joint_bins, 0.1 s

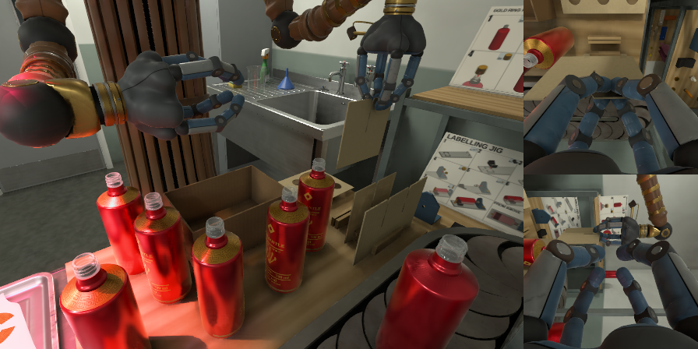R joints 46 9 -44 82 96 -96 -47, 570 -36 414, -5 100 0, 71 4 71, 30, tips 0 -25 179, 25 0 179, 0 25 179, -25 0 179. L joints 44 20 -43 101 16 -115 -38, 628 330 355, 1 -1 -100, -75 67 -1, 4, tips 0 11 178, 11 0 178, 0 -12 178, -12 -1 178. Torso joints 689. Base. Camera 1022 -260 519, -73 48 -49, 54 84 1

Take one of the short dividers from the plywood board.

128 128 128 128 128 128 128 39 128 128 128 128 128 128 128 128 128 128 128 128 136 132 117 129 135 128 134 0 128 128 128 128 128 128 128 128 128 128 128 128 128 128 128 128
